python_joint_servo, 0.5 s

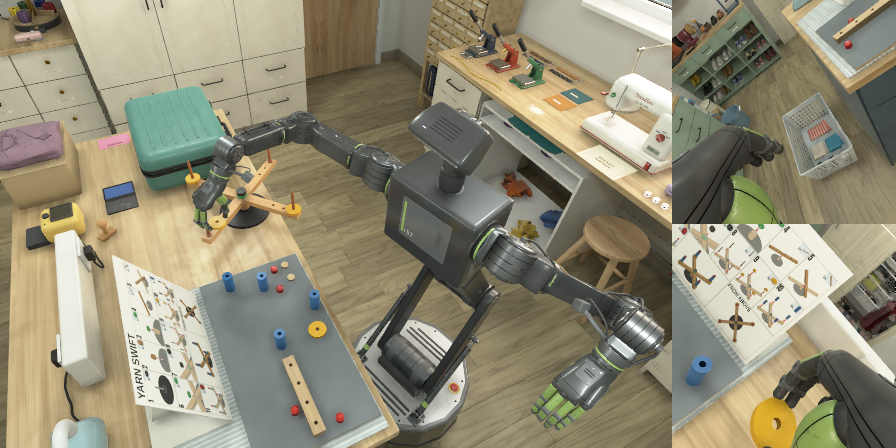R joints 106 85 -93 96 89 -67 7, 469 -475 190, -1 0 -100, 100 8 -1, 44, tips 14 13 125, 24 73 125, 6 72 126, -10 42 59, -22 40 54. L joints 126 129 -81 127 102 -97 -9, 200 474 206, 0 1 -100, -98 17 0, 96, tips 15 12 123, 21 -106 124, 4 -106 125, -13 -107 122, -28 -104 102. Torso joints 454. Base. Camera 814 460 1150, -46 -52 -72, -75 66 0
right.servo_j([1.858, 1.485, -1.617, 1.674, 1.549, -1.174, 0.125])
right.gripper.move(0.044)
right.move_thumb(0.014, 0.013, 0.125)
right.move_index(0.024, 0.073, 0.125)
right.move_middle(0.006, 0.072, 0.126)
right.move_ring(-0.010, 0.042, 0.059)
right.move_little(-0.022, 0.040, 0.054)
left.servo_j([2.196, 2.249, -1.406, 2.217, 1.772, -1.692, -0.157])
left.gripper.move(0.096)
left.move_thumb(0.015, 0.012, 0.123)
left.move_index(0.021, -0.106, 0.124)
left.move_middle(0.004, -0.106, 0.125)
left.move_ring(-0.013, -0.107, 0.122)
left.move_little(-0.028, -0.104, 0.102)
torso.move(0.454)
base.move(0.000, 0.000, 0.000)

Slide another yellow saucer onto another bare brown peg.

right.servo_j([1.838, 1.469, -1.578, 1.452, 1.534, -1.201, 0.049])
right.gripper.move(0.030)
right.move_thumb(0.015, 0.020, 0.124)
right.move_index(0.023, 0.070, 0.124)
right.move_middle(0.006, 0.070, 0.124)
right.move_little(-0.021, 0.040, 0.054)
